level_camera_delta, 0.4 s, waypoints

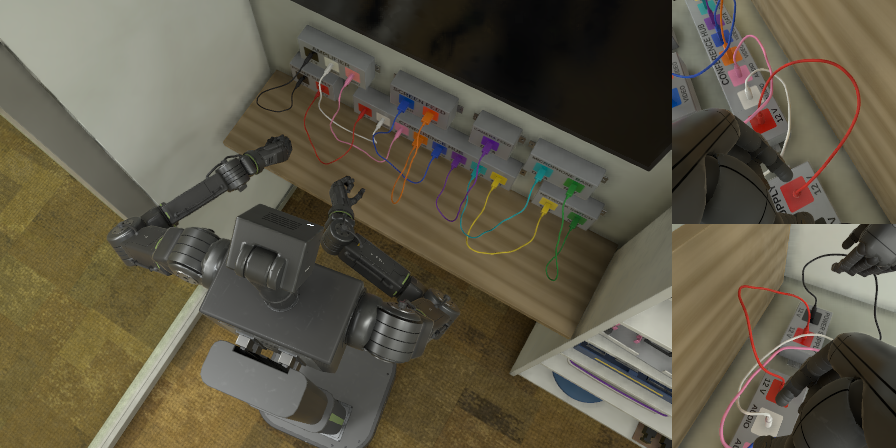R -55 1497 640, 65 47 60, -68 -1 73, 16, tips 12 20 105, 13 59 105, 6 37 62, -9 34 56, -18 33 50. L -263 1496 783, 4 45 89, -100 -7 7, 16, tips 12 -20 104, 13 -59 105, 5 -36 62, -8 -34 55, -18 -33 50. Base. Camera 2504, -7 94 34, 100 7 0

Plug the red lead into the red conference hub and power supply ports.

R574517429497532505484t501509498i501492499m500500499r500499499l500500500 L523518437494461492484t501489497i501510497m500500500r500500499l500500500 B500500500
